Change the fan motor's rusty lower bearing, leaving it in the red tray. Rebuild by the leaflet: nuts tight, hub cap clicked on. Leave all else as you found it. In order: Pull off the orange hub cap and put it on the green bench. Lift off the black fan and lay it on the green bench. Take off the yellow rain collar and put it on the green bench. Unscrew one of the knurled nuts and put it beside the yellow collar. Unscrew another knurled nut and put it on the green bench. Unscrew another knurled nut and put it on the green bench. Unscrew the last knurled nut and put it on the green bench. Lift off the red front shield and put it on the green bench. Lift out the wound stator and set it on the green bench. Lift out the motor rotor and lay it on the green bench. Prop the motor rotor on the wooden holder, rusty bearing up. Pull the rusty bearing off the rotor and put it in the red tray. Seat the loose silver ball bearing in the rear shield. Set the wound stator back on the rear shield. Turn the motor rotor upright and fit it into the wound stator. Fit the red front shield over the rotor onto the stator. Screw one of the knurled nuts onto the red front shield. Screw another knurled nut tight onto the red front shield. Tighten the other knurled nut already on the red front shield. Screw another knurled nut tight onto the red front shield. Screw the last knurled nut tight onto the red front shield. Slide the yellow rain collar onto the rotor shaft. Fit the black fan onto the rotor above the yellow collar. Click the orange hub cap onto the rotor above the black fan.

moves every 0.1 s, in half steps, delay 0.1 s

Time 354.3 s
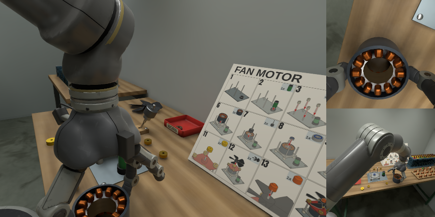C519 R479563309501600501557499582083t500442676i530610668m500548678r470610668e391457334

Ri500492505r500492505
Ri500492505r500492504
Ri500492504r500491504
hold
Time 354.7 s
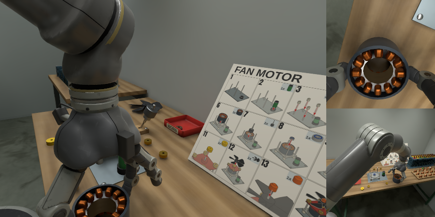C519 R479563309501600501557499582083t500442676i530601674m500548678r470600673e391457334

R500496502
Ri500497501r500498502
hold
hold
R500482500
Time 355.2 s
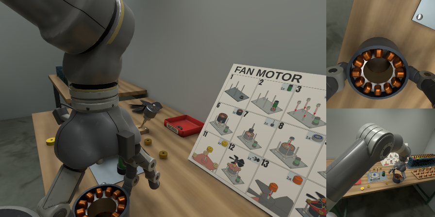C519 R479563309501600501557498582083t500442676i530594676m500547678r470595676e390457334

R498464504500498500500
R494438526500484500500
R487414551500468500500
R481412573500454500500
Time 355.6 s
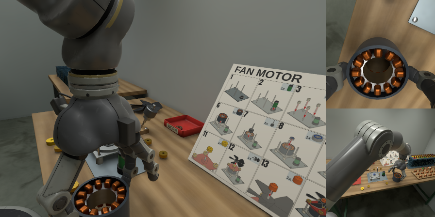C519 R479554313501600502550498587083t500442676i530594676m500547678r470595677e387451337

R478422588500446500500
R476434594498440500500
R474440596500438500500
R472444598500436502500
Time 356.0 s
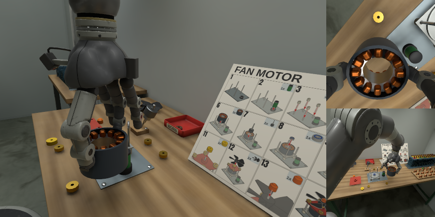C519 R474539332501600501509499600083t500442676i530594676m500547678r470595677e378440345

R472448600500436502500
R475456604500440502500
R475468604500444500500e479480523
R476496594500452500500
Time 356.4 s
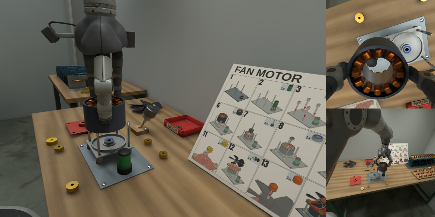C519 R468530355500600501462499592083t500442676i530594676m500547678r470595677e372434351

R477524578500462502500
R487550547502478502500
R497564514
R500562498
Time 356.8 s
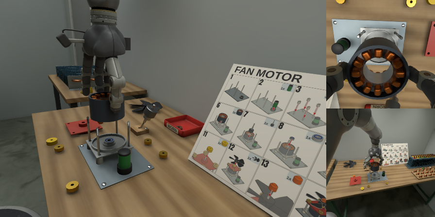C519 R464538369499600501440498580083t500442676i530594676m500547678r470595677e374435352

R500550498
R498526500
hold
hold
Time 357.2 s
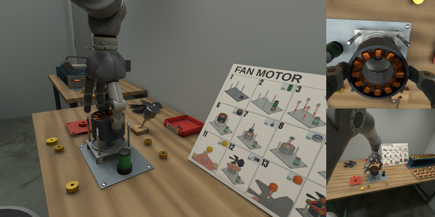C519 R464548369498600502441498581083t500442676i530594676m500547678r470595677e377437351

hold
hold
R500498500
R498502500
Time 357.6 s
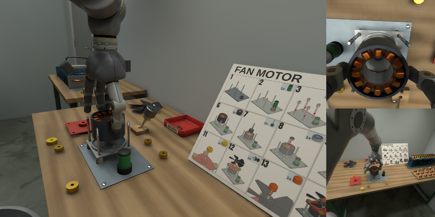C519 R464548369499600502441498581083t500442676i530594676m500547678r470595677e377437351

R498504500498498500500
R498504500
R500504502
R500504500
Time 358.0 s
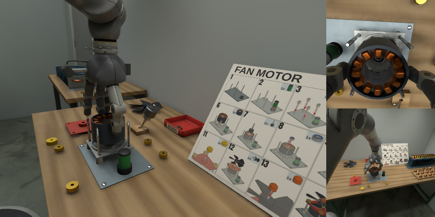C519 R464551369498600501440498580083t500442676i530594676m500547678r470595677e378438351

R498502500
R498502500
R500504500
R500504500
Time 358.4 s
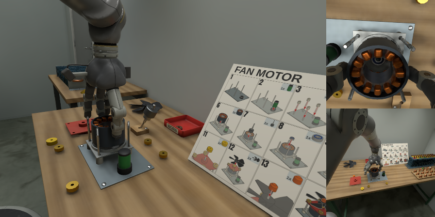C519 R464553369499600501440498580083t500442676i530594676m500547678r470595677e379438351

R498504500
R498502500
R500504500
R500504500
